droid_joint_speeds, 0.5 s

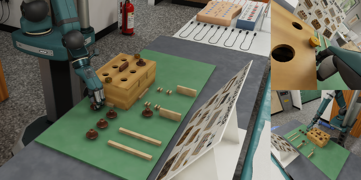R joints -61 27 123 -8 0, 295 453 37, 0 0 -100, 49 87 1, 27, tips 15 26 124, 24 68 125, 7 68 125. Torso joints 529. Base. Camera 1053 968 664, -77 -36 -53, -44 90 3

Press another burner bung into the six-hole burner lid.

[0.00, 0.00, 0.00, 0.00, 0.00, 0.87, 0.000, 0.018, 0.000, 0.000, -0.014, -0.001, 0.000, -0.017, 0.000, 0.000, 0.000, 0.000, 0.000]
